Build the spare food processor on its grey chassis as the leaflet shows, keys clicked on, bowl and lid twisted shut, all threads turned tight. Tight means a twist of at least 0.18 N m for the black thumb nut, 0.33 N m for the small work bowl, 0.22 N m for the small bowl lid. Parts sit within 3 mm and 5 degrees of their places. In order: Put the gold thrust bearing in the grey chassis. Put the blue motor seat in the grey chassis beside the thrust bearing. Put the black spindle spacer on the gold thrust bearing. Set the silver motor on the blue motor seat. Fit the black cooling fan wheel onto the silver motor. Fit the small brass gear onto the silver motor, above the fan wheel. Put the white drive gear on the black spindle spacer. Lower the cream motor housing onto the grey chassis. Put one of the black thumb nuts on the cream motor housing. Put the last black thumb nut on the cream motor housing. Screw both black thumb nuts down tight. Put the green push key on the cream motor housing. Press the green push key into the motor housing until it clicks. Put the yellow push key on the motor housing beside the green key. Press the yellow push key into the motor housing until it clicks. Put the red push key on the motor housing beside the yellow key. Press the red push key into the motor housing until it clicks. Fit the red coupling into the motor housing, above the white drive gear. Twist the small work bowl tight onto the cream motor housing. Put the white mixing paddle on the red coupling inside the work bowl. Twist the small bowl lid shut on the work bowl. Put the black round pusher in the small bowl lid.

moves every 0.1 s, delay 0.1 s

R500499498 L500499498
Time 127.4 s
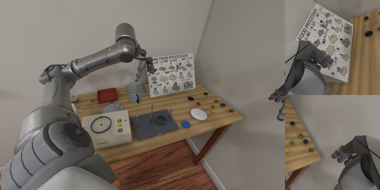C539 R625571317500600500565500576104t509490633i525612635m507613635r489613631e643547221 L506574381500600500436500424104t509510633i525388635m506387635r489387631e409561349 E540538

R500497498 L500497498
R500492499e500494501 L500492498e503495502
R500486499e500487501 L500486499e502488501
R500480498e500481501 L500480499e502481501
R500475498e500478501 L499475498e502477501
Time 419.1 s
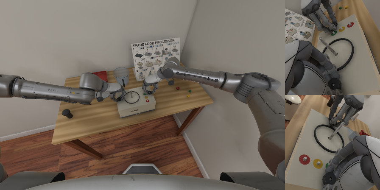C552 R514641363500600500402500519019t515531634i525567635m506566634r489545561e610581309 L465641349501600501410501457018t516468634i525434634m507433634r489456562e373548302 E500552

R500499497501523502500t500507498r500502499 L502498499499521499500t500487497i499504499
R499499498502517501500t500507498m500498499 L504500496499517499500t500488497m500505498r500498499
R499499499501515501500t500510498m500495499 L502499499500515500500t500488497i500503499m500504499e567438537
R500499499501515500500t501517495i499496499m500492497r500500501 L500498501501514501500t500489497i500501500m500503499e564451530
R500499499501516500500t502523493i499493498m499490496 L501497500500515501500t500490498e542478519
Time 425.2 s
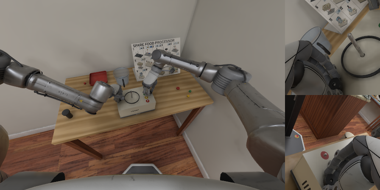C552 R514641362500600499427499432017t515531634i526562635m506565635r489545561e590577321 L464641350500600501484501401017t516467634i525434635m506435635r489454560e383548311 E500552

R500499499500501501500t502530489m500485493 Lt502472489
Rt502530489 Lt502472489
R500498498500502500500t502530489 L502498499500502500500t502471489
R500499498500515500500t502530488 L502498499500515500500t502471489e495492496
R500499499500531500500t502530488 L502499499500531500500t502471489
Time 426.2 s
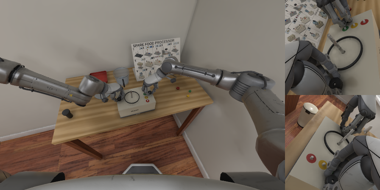C552 R514641362499600499401499488014t516532634i526559634m507566636r489547560e606578313 L464641350501600502429502429015t516467634i526434635m505436635r488453560e378540307 E500552

Rt502529489 Lt501473489i496516494
R500498502500502500500t502529489 L503498498499501500500t501473489
R501499503501515500500t502529489i498492497 L503499498499515500500t501473490
R501499503501531500500t502529489 L503499498500531500500t501473490
R501499502501540500500t502529489 L502499498500540500500t500473490
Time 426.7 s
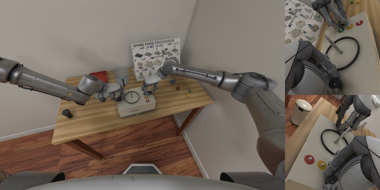C552 R514641362499600500400499504015t516532634i526559634m506567636r489547560e610579310 L464641350501600501419502441016t516466634i525433635m505436635r488453560e380537308 E500552

R501499502501542500500t501529489i498493497m500481491 L502499498499542500500t500473490
R502498504502530501500t501528489i498496498m500479490 L502498498499529500500t500473489
R503498504t501529489i499496499m499477489 L503498497499512500500t500473490i498519493
Rt501529489i499497499 Lt500472490i498523492m501509496
R503498502501501499500t501529489 Lt500472489
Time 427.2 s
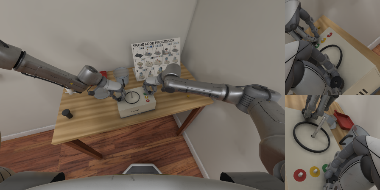C552 R513641361498600500413498549011t516534633i524556633m504567636r489547560e613586304 L464641350502600501401502486013t516465633i525431636m505440634r488453560e386531312 E500552

Rt500528489m503477489 L501499496t499473489
Rt500524491i499497499m504478490 Lt499477491i495519493m500507496
Rt500510497i500498499m500491496 Lt499490497i497508498m500503499
R503498501500499499500t500501500i500499500m491498499 L501498495499499500500t500500501i500499500m500499500
R503498502500498499500t500500499i500501500m492499499 L501498496499498500500t500501500
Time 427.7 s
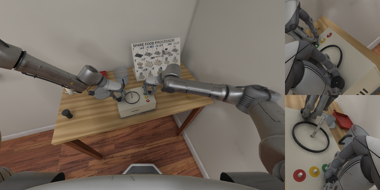C552 R513641361498600500413498549013t516533634i525556633m508569637r489547560e613586305 L464641350502600501401502486014t516466634i526431636m506440635r488453560e386531312 E500552

R503498502501497499500m497499499 L502498496500497500500m500499499
R503496501501486499500t500500499i499501500m499500500 L502496496500486500500t500500499i500500499
R503495501500473499500t500499500i500503500m499502500 L502494496499472500500t500501499i500498499m500498499
R502495501500465499500t499495500i500509500m500506499r500499502e488472520 L501495497500464500500t499505500i500494500m500493500r500501502
R502496501500463499500t499492501i501516500m502508499r500499505e481483519 L501498498500462500500t499507500i499494500m501487500r500501505e486519491
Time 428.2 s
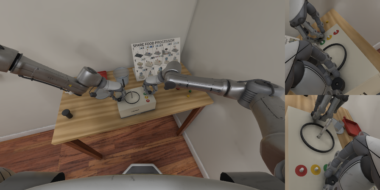C552 R514640362499600500403499524018t515531633i525560634m502570636r489547560e611577310 L464639349501600500409502459021t515470634i527429635m506436634r488453560e380534308 E500552

R501500501500462500500t499492501i500517501m503505500r500499506e475492518 L500502499500462500500r500501505
R501504500499463500500t499497501i500509501m503501500r500499506 L500505500501463500500t500502501i499499500m501494501r500501506
R501503500499475500500t500501500i500502501m503499500r500499505 L500504499501474500500t500499500r501501505
R500501497499489500500m501500500r500498504 L500501498501489500500i499501500r501502505
Rm502502501r500499503 Lt500499500
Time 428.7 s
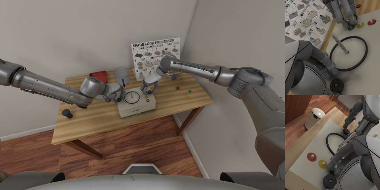C552 R514640362498600500405498468034t514525634i526576635m506573634r489545569e602575316 L464641349501600501445502417034t514475634i526424636m507424635r489455569e378543307 E500552

Rm502504501 Lr500501502
Rr500500501
R500501500 L501500499
R500501501m501505502 L502500498
hold
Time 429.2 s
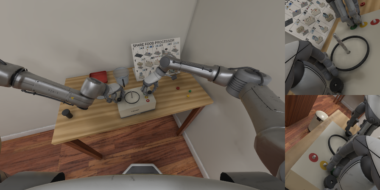C552 R514640362498600499406498467033t514525634i526576635m508573634r489544571e601575317 L465641349501600502446502416033t514474634i525425635m507424635r489456571e378543307 E500552

Rm500506502
Rm500506502 L500499499
hold
Rm499504502 Lt500499500i500501500m500501500
Rt501504500i500496500m499498501 Lt501495500i500505500m500505500
Rm499497501 Lm500505500
Ri500496500m500496500 Lt501495500i500505500m500505500
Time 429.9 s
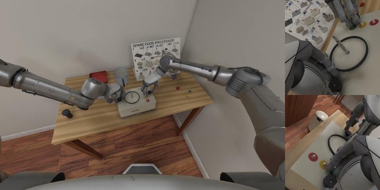C552 R514641363498600499406498467028t515528634i526573635m507571635r489544571e601575317 L465641349501600502446502416026t515471634i525429635m507428636r489456571e378543307 E500552

Rt500498500i500496500m500496500 Lt500501500i500505500m500506500
Ri500496500m500496500 Lt500501500i500505500m500505500
Ri500495500m500496500 Li500505500m500506500
Ri500495500m500496500 Li500506500m500501500
Ri500495500m500495500 Lt501490498i499504499m500504498
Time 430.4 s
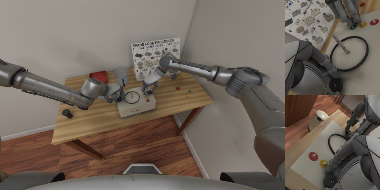C552 R514641363499600499406498467024t515526634i526566635m507566635r489544571e601575316 L465641349501600502446502416022t515472635i526435636m507434636r489456571e378543307 E500552

Ri500495500m500501500 Lt502478493i498509496m499509495r500500497
Ri500495500 Lt503471491i498512495m499513494
Ri500497500 Lt502474491i498513495r500500497
Rt501510498i499496498m500494498r500500499 Lt502474491i498514495m499513494r500500497
Rt502518496i498492497m499489497r500500497 Lt502473491m499514494r500500497
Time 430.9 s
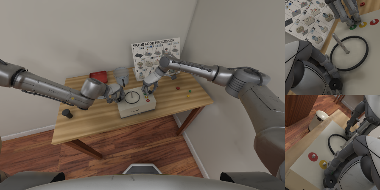C552 R514641363499600499406498467021t515527634i526562636m507566635r489544571e601575317 L465641349501600502446502416018t515469634i526435635m507435635r489456567e378543307 E500552

Rt501515497i498493497m499491497 Lt502473491r500500497
Rt501517496i498491497m499491497r500500497 Lt502472490i497514495r500499497
Rt501520494i498490496m500489495r500500497 Lt502471489r500499497
Rt501520494r500500497 Lt502471489i497515494m500514493r500499497
Rt501520494r500500497 Lt503470489m500515493
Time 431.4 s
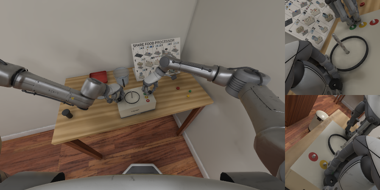C552 R514641363499600499406498467017t515529634i526562635m507564635r489544566e601575317 L465641349501600502446502416018t515469634i525435635m506435635r489455562e378543307 E500552

R501499499500501500500t501524493i497488495m499487494r500501497 L501499499500501500500t502470489r500499498
R501499499500514500500t502527491i497487494m499486493r500501497 L501499498500514500500t502470488
R501499500500531499500t502528490i497486494m499485493r500501497 L501499498500530500500t502470488r500498499e504483502
R502499500501540499500t502528490 L501499498500540500500t502470489i497516494
R502499500501541501500t502527490i498488495m498484492r500501498 L502499497499541500500t502471489m499513494
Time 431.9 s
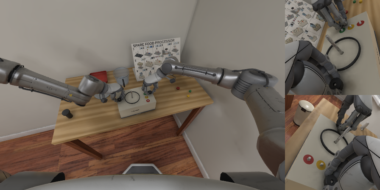C552 R514641362500600499400500504016t515530633i525560634m508566635r489545562e609575313 L465641349501600502419502442016t516467634i525433636m507437635r489453560e379538308 E500552

R501498500501528502500t501527491i498489496m498482492 L502498497499528500500t502472489i498519492
R502498501501512501500t501527490i498491496m498481491r500502499 L502499496499512500500t502472489i498521492
Rt501525491i499495498 Lt501472489
Rt501525491m496480490 Lt501472490i496519493m500510495
Rt501525491 L502499496500502500500t501472490
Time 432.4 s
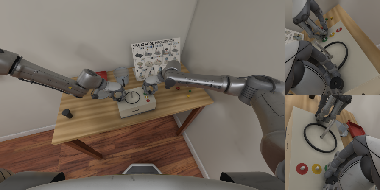C552 R514641362499600500404499528013t516532633i525556633m508566636r489547560e612578309 L465641349502600501407502463016t516467634i527433636m506438635r489453560e382534309 E500552

Rt501525491m497480490 L503499496500515500500t501472489i496520492
Rt501525491i499496498 L503499496499532500500t501472489
Rt500525491 L503499496499541501500t501471489i495523491m500511495
Rt501528490i498492498m500477489 L502498496500541501500t501472490m500508497
Rt500527490 L500498495499529501500t501472490i496525491m500505498e521502514
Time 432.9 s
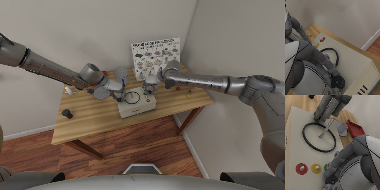C552 R513641362498600500404499529013t516532633i525557634m507567636r489547560e612578309 L465641349502600501401502515012t516465633i525431636m507444633r489453560e392530316 E500552

Rt500527490 Lt501472489i497526490m500502498e510504507
Rt500527490m494475488 L499499494499503500500t500474489i497525490m500501499
Rt500527490 Lt500475490m500499501
R502499501t500527490i498493497m495475487 Lt500475490i495527490
Rt500522493i499495498m498478490 Lt500479492i495522492
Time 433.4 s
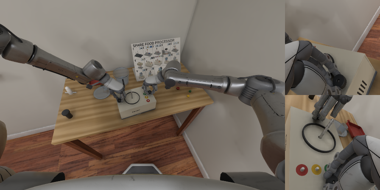C552 R513641362498600500404498528012t516533633i525556634m506567637r489547560e612578309 L465641349502600500403502525009t516463633i526430637m506445632r489453560e394531317 E500552

Rt500510497i500498499m500490496 Lt500491497i499509498
Rt500500499i500501500m501500500 Lt500499500i502500500m500500499
Rt500500499m499501500 Lt500501500i501500500m500499500
Rt500499500i499501500 Li501500500m500498500
Rm500500499 Lt500500499i501500499
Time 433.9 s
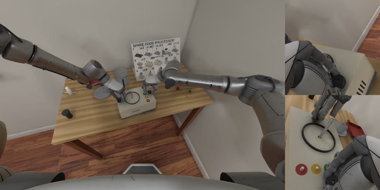C552 R513641362498600500404498529017t515531633i525558635m508570637r489547560e612578309 L465641349502600500403502526013t516465634i527427637m506445632r489453560e394531317 E500552

Rt500498500i500502499m500501499 Lt500501499i501499499m501496500
Rt499495500i500507500m500506499r500499502 Lt499506500i500496499m501489502r500501502
Rt498491501i501515500m499508499r500497506 Lt498511501i499495499m501480503r500503506
Rt499494501i501519500m499506499r500497507 Lt499508501i498496498m501476504r500503507
Rt500498501i499515500m499501500r500498507 Lt499503501i499500499m501473505r500502507
Rt500502500i499507501m499498500r500499505 Li500502500m500490502r500501505
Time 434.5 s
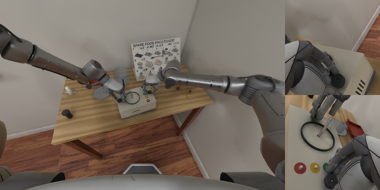C552 R514641363499600500404499529036t514523634i526572634m507578635r489544567e612578309 L465641348502600500403502526035t514474634i526422635m507424634r489456567e393531317 E500552

Ri500505502 Lm500502501
Rt500502500r500500502 Li500502500m500505501r500500502e500506501
R499500499 L500499500m500505501
R499491499t500501500i501505501 L500490500m500503500
R500480498 L500479499e497489496
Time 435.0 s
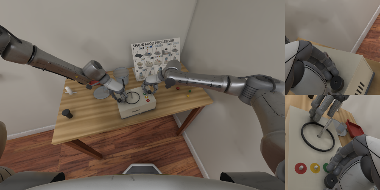C552 R514640363499600500404499529033t514526634i525575635m507576635r489543571e612577309 L465640348502600500403502526033t515474634i526425635m507424636r489457571e393531317 E500552

R500474498i500500501 L500474498e496488495
R500474498i500497500 L500474498e496490495
R500483499 L500483499e497496497
R500493500i500498499 L501493499
hold
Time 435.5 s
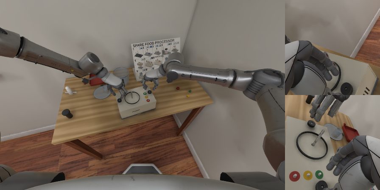C552 R514630363499600501404499529034t515526634i526576636m507576635r489543571e613572311 L465629349502600500403502526033t515474634i526425635m507425635r489457571e390525314 E500552

hold
R501501499500495500500m500499500 L500500499500495500500
R501503498500490500500t500503499i500499500m500498499 L500501498500490500500
R500505499500486500500t500508499i500497500m500496499r500500498 L500502498500487500500
R500506500500484500500t500501500i500501500m500499500r500500501 L500503498500484500500
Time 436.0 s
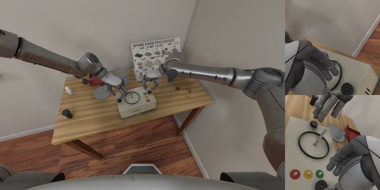C552 R514631363499600500402499519031t515527634i526575635m507574635r489543571e612571312 L465630348502600500401502516033t515474634i526425635m507425635r489457571e388526313 E500552

R500507501500482500500t500498501i500500501m500501501r500500501 L500503498500483500500
R500507500500482500500 L500503498501483500500
R500506500500482500500 L501502498501482500500
R501506500500483500500t500499500m500501500 L501502498501482500500
R501505499500483500500i500500499 L501502499500483500500
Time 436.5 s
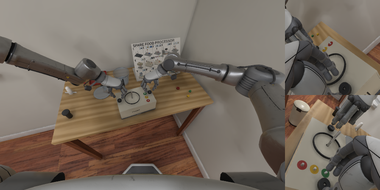C552 R514635363498600500401498486031t515527634i526574636m507574636r489543572e605572315 L465632348501600500401501484033t515474634i526425635m507425635r489457571e384526309 E500552

R500505499500485500500 L501503498500483500500
R500506500 L501503498501483500500
R500507500500500499500 L501503498501483500500
R501508499500505499500 L501503498500483500500
R501508499500507500500 L501503498500483500500
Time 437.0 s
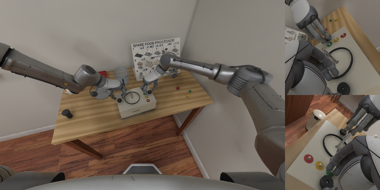C552 R514639364499600500404499472032t515527634i526574635m507575636r489543572e602574316 L465634348501600500412501453033t515474634i526425635m507425635r489457571e382527308 E500552

R501505499500505500500 L501502498501483500500
L501502498501483500500
L501503498500483500500
L501503498500483500500
L501503498501484500500e506506506
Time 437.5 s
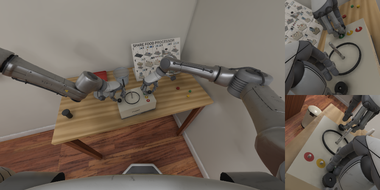C552 R514641364499600499403499477032t515527634i526574635m507575636r489543572e602575316 L465636347501600501431501427033t515474634i526425635m507425635r489457571e382531309 E500552

Re497499502 L501503498501486501500
R501499498 L501504498
L501506498500500500500
L501507499500505500500
L500507499500507500500
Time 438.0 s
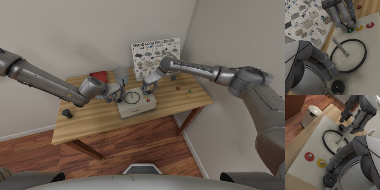C552 R514641364499600500403499477032t515527634i526574635m507575636r489543572e602574316 L465639347501600501442501418033t515474634i526425635m507425635r489457571e383533310 E500552

L500505499500505500500
hold
hold
hold
R500499499500503500500t501504500i500497500m500496500 L501498499501503500500t501496500i500503500m500504500
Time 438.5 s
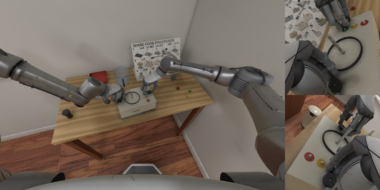C552 R514641364499600499403499477032t515527634i526574635m507575636r489543572e603574316 L465641347501600501437501422033t515474634i526425635m507425635r489457571e383535310 E500552

R500499499500506500500t501505500i500496500m500494500 L501498499501506500500t501495500i500504500m500505500
R500499498t501505500i500496500 L500499499500505500500t501495500i500504500m500505500
Rt500499500i500496500m500494500 Lt500500499i500504500m500505500
Rt500499500i500496500m500494500 L500499499t500501500i500504500m500505500
Ri500496501m500494500 Li500504500m500505500
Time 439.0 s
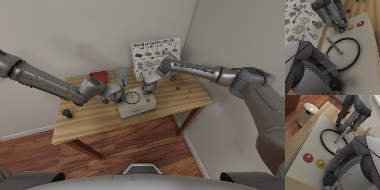C552 R514641364499600499402499482023t515528634i526568635m507567636r489543572e604574315 L465641347501600501433502426023t515471634i526431635m507432636r489457571e382534310 E500552

R500499499500504500500i500496500m500500499 L501499499500503500500i500505500m500501499
R501500500501518500500i500495500 L501499499500517500500i500505500
R502500500501531500500i500494500 L500499498500530500500i500505500
R501498498501523501500t501507499i499497499m500496499 L500499498500523500500t501488497i499504498m499506498r500500499
R501499498501509501500t502519495i498492497m500490497r500500497e504499498 L500499498500509500500t502477493i498508496m499511496r500500497
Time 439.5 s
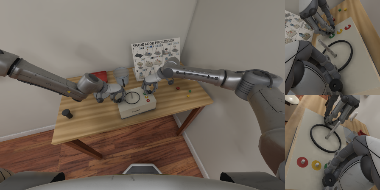C552 R514641364499600500401499513020t515529634i526564636m507567635r489543572e609575312 L465641347501600501414502449020t515470634i526435636m507433635r489457571e382534310 E500552

Rt503529490i497487494m499485494 Lt503469488i497514494m499516493
R500499500500500500500t502524492i498489495m499488495r500500497 Lt503470489r500500497
Rt502525492i497488496r500500497 Lt503471489r500500497
Rt502527490i497487495m500487494r500500497 Lt502471489m500516493r500500497
R500499499500503500500t503530488i497486494m500486493r500500497 L501499499500503500500t502471489r500500497
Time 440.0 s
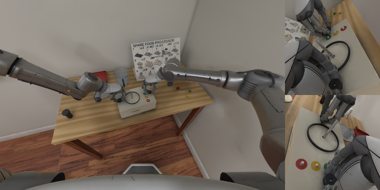C552 R514641364499600500401499514017t515531634i526563635m506565635r489544567e610574312 L465641347501600501413502450017t516468634i526436635m507434635r489457566e381534309 E500552

R501499500500515500500t503530488r500500497 L501499499500515500500t502471489m499516493r500499497
R501499500501525500500t503530488r500501497 L501499498500525500500t502471489r500499497
R500499499501519500500t503530489r500501497 L501499498500519500500t502471489r500499497
R500499499t503530489m498485493 Lt502471489r500499498
R500499500500502501500t503530489i496487495r500501498 L500499500t502471489
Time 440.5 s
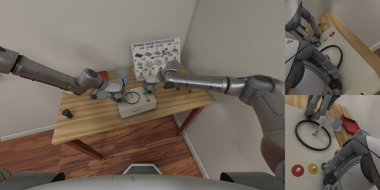C552 R514641364499600500408499538017t515531634i527563635m507566635r489544562e612578309 L465641347502600501404502473016t516468634i526436635m506435635r489455561e383534310 E500552

Rt503530488 Lt502471489i497512495r500499499
R500499501500503500500t503530489r500501499 L500499500500503500500t502471489r500498499
R501499501501515500500t503530489r499502499 L501499500500515500500t502471489
R501498502501525500500t502530489 L501499500500526500500t501471489i498513495
R502498502501519500500t502529489m500483492 L501499501500520501500t501471489
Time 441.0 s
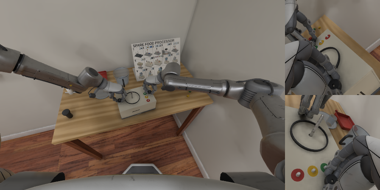C552 R513641364499600501417499556015t516532634i525561634m506566635r489547560e612584307 L465641347502600501400502492016t516468634i525436635m505434635r489453560e385534312 E500552

R502498502501508500500t502529489i498490496 L501499502500509501500t501471489
Rt502529489 L501499501t501471489i498511496m501517492
Rt502529489 L501499501500501500500t501471489
R502498502500501500500t502529489 L501499501500502500500t500471489
R502499502500507500500t502529489i498491497 L501499500500508500500t500471489m500516492
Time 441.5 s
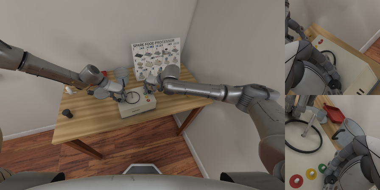C552 R513641364499600501421498561015t516532634i526561634m508567635r488547560e612586306 L465641347502600500400502499017t516468634i525437635m506434635r489453560e386534313 E500552

R502498502500513500500t502529489 L501499500500513500500t500471489
R502498501500510500500t502529489i498492497m497482491 L501499500500510500500t500471489m500517492
Rt502529489 Lt500472489
Rt502529489 Lt500471489
Rt502529489i498493497 L501499498t500471489
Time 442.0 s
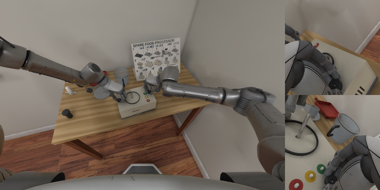C552 R513641364499600501428498570015t516532634i526560634m506567636r488547560e611589304 L465641347502600500401502511016t516468634i525436635m507435635r489453560e387535314 E500552

Rt502532487i498492497m500480490 Lt500469488i498514495m499517492
R503499502500502499500t502534486i498491496m500479489 L501499498500502501500t500467486i498515494m499518491
R502499502500504499500t502534486 L501499498500504501500t500467486
R502499501501513500500t502534486 L501499497500513500500t500467486
R502498500501521500500t503535485 L501499497500521500500t500467486
R502498500500516500500t503535485i497492497m493478488 L501499497499516500500t500467486
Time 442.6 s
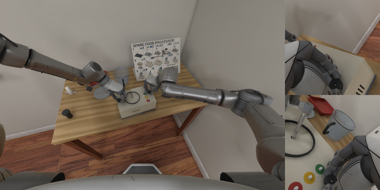C552 R513641364499600501441498581016t515532634i527560634m512567635r488547560e609594303 L465641347502600500404502527016t516468634i527436635m508436635r489453560e390535316 E500552

Rt503535485 Lt500467486m498517491
Rt503535485 Lt500467486
Rt502532486i499495498 Lt500467486
Rt501525491i499496498m503482491 Lt500475491i497512496m500513494
Rt500508498i500498500m502494498 L501499496t500491498i499504499m500504498
Rt500499500i499500500m501500500 Lt500501500i500499500m501500500
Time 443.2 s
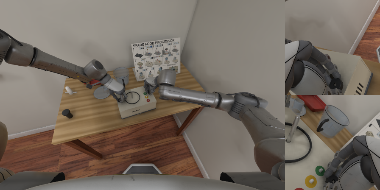C552 R513641363498600501446498584014t516533634i525559634m503567635r488547560e608595303 L465641347502600500405502531016t516468634i527435635m506436635r489453560e392535316 E500552

Rm499500500 Lm501499500
Rt500500499i500501499m499501499 Li500499500m501499500
Lt500500499i500499500m500499500
Rt500499500i500503500m500503500 Lt500502500i500497500m500498500
Rt499495500i500510500m501507500r500498503 Lt499505500i500493500m500493499r500502503
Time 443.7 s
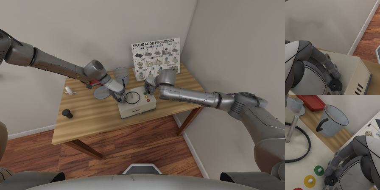C552 R513641364499600501446498584019t515530633i526562634m502569635r488547560e608595303 L465641347502600499405502532023t515471634i527433635m506432636r489453560e392535317 E500552

Rt499494501i501515501m503507501r500499505 Lt499506500i499493500m501490499r500503507
Ri500515500m503504500r500499506 Lt499503500i499495500m501493500r500503507
Rt500499500i500507501m503501500r501499506 Lt500499500m500498500r500501506
Rt500501500i499500501r501499505 Li499499500r500500504
Rr501498504 Lm500501500r500500503
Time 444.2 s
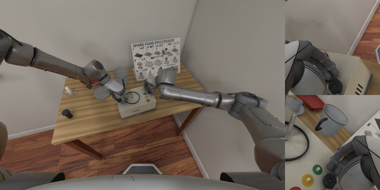C552 R513641364499600501446499584035t514525634i526577635m506575635r489545569e608595303 L465641347502600499405502532033t515474634i526425635m507424635r489456569e391535317 E500552

Rt500501500
R500497499i500499500 L500497499
R500488499r500500501 L500487499r500500501
R500478499 L501477499
R501473499 L501473498
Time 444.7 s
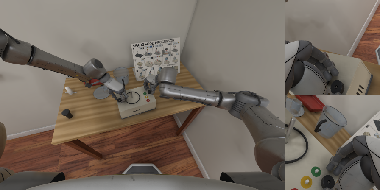C552 R513636364499600501446498584033t515526634i525575636m506575635r490543571e608593304 L465636347502600500405502532033t515474634i525425635m507425635r489456571e391531315 E500552

R500476498 L500476498
R500485499 L500486499
L500495499
hold
hold
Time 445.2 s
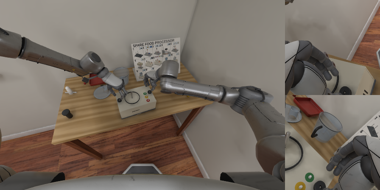C552 R513630364499600501446499584033t515526634i525575636m506575635r490544571e609589306 L465629347502600499405502532033t515474634i525425635m507425635r489456572e390527314 E500552

L501499499
L504497502502499499500
L511493512504496495500
L520487526507490491500
L525479540511484487500e493515498
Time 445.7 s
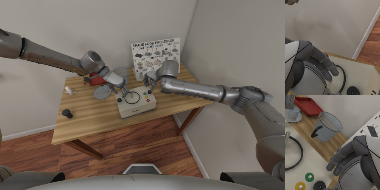C552 R513630364499600501446499584033t515526634i525575636m506575635r490544571e609589306 L470627353508600505404507526033t515474634i525425635m507425635r489456572e389529314 E500552

L526469555514479484500e490518496
L518461567516473482500e487523494
L502454576516466482500e482526490
L480451580514461484500e481528488
R500499498 L456455576510458488500
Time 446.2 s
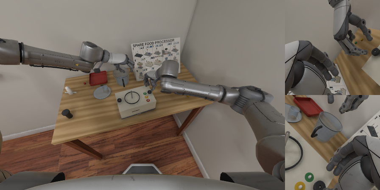C552 R513629364499600501446499584033t515526634i525575636m506575635r490544571e609589306 L475605391525589538409534479033t515474634i525425635m507425635r489456572e382538310 E500552

L434464565504456491500e479531484
L418474549498456493500e479533481
L411488528491459496500e480532480
L411499509486464498500e483527482
L420506491482471499500e485522482
